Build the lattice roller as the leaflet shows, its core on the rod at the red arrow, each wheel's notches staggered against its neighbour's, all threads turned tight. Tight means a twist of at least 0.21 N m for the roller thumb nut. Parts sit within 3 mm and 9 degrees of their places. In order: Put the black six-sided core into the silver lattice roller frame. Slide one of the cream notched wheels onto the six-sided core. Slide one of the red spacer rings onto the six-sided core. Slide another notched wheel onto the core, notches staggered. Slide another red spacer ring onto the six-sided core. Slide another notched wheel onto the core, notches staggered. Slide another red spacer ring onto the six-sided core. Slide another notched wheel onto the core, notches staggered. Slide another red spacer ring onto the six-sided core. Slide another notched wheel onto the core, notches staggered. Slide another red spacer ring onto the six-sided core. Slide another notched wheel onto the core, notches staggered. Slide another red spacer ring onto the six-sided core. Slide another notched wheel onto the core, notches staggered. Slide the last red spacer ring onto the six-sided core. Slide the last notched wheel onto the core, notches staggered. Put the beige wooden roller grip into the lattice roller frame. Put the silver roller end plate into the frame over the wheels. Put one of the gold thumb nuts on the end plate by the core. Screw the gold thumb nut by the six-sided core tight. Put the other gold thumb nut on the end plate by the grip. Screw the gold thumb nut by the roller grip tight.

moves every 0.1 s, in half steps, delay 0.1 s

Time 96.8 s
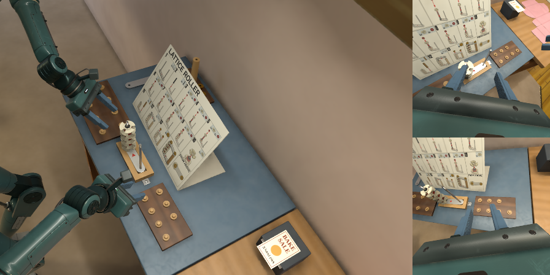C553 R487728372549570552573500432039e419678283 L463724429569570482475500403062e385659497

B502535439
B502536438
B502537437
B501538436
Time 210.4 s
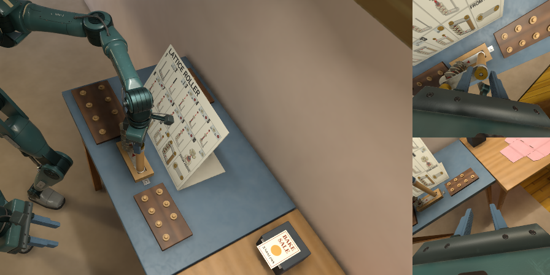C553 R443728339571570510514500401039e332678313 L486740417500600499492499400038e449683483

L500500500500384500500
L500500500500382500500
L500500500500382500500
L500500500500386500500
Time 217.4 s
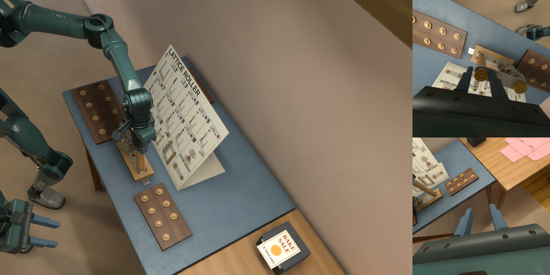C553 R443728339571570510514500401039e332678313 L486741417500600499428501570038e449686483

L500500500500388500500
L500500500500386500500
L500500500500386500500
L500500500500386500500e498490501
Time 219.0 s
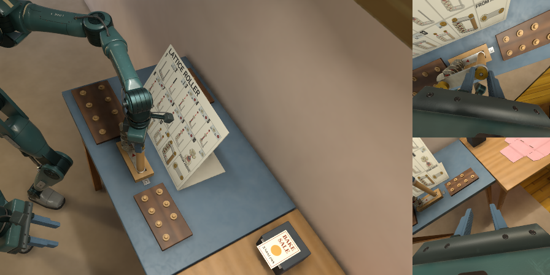C553 R443728339571570510514500401039e332678313 L486741417500600499492499400026e449683482

L500502500500508500500
L500502500500550500500
L500500500500594500500
L500500500500616500500
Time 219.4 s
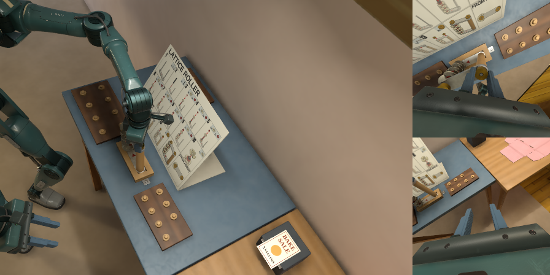C553 R443728339571570510514500401039e332678313 L486741417500600499485499401026e449684483

L500500500500618500500
L500500500500620500500
L500500500500620500500
L500500500500618500500
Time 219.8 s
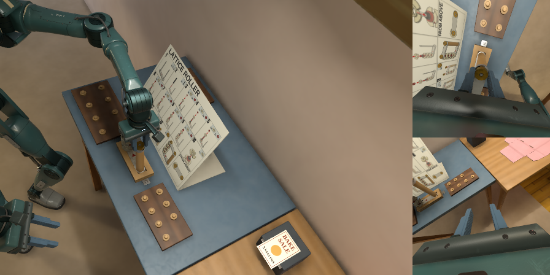C553 R443728339571570510514500401039e332678313 L486741417500600499410500456026e449685483

L500500500500618500500
L500500500500618500500
L500500500500610500500
L500500500500568500500
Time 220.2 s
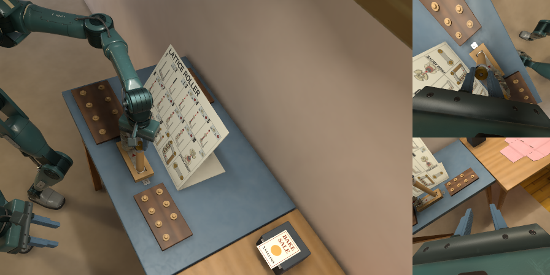C553 R443728339571570510514500401039e332678313 L486741417500600499405500532026e449686483

L500500500500526500500
hold
hold
L500500500500544500500
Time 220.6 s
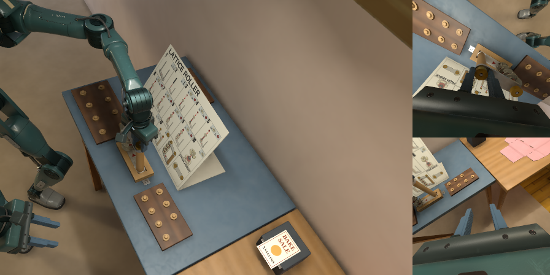C553 R443728339571570510514500401039e332678313 L486741417500600499426501567028e449686483

L500500500500588500500
L500500500500602500500
L500500500500596500500
L500500500500562500500
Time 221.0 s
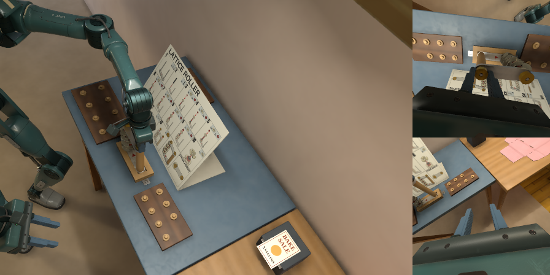C553 R443728339571570510514500401039e332678313 L486741417500600499469501595027e449686483

hold
L500500500500504500500
hold
L500500500500502500513
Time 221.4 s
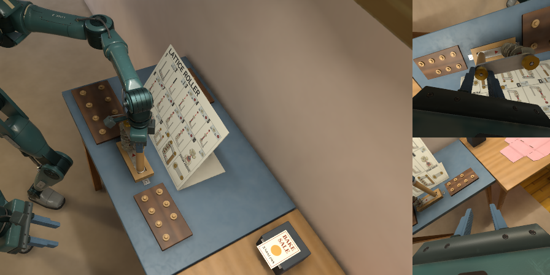C553 R443728339571570510514500401039e332678313 L486741417500600499495501600028e449686483

hold
hold
hold
L500498500
L500484500
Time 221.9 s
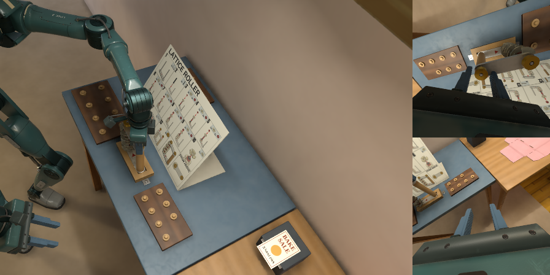C553 R443728339571570510514500401039e332678313 L486741417500600499496501600041e449686483

L500466500
L500454500
L500450500
L502442499
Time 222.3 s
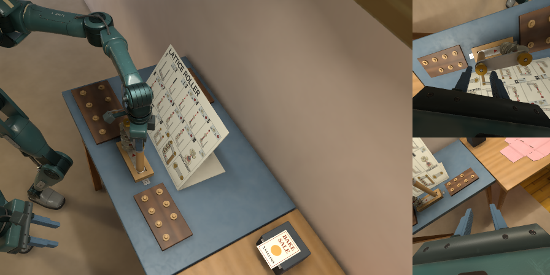C553 R443728339571570510514500401039e332678313 L486734417500600499496501600041e449683483

L500436500
L500442500
L500456500
L500478500
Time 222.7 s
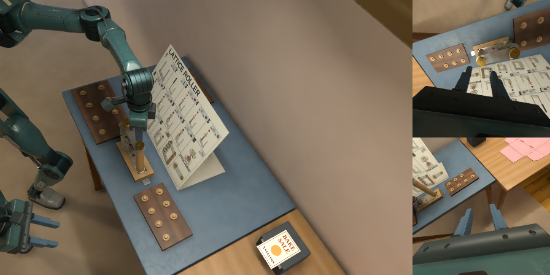C553 R443728339571570510514500401039e332678313 L486721417500600499496501600041e448677481

L500494500
L500500500
hold
hold
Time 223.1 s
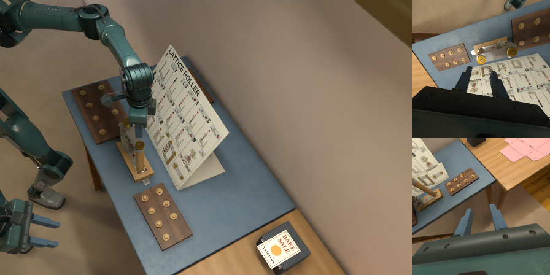C553 R443728339571570510514500401039e332678313 L486718417500600499496501600041e447676481

hold
hold
hold
hold
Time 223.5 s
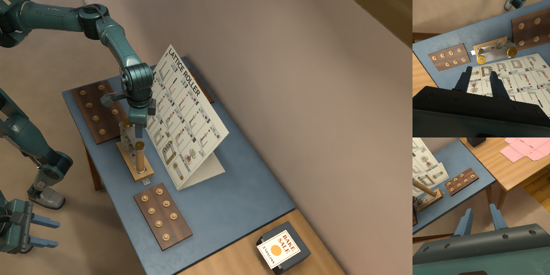C553 R443728339571570510514500401039e332678313 L486718417500600499496501600041e447676481

hold
hold
hold
hold
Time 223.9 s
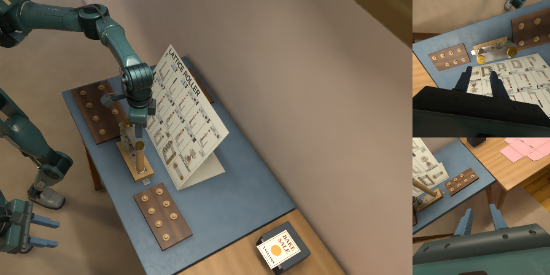C553 R443728339571570510514500401039e332678313 L486718417500600499496501600041e447676481

done
